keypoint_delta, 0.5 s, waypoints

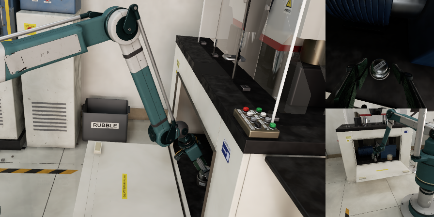R 316 964 1412, 54 83 16, 28 0 -96, 86. Camera 1035, 4 41 91, 99 -10 0

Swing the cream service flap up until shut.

R422454524514500457487500533
